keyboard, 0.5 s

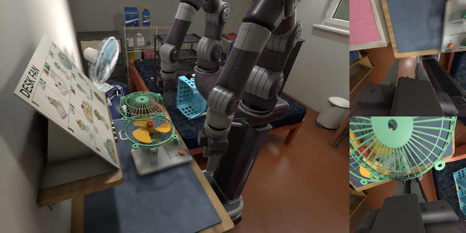R -7 472 776, -1 100 1, -21 -1 98, 19. L 138 470 422, 1 100 0, -7 0 100, 45. Base. Camera 754, 3 58 81, 100 -6 0

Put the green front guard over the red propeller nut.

R> d32 f9 s70 i1 q9 x19 L> s1
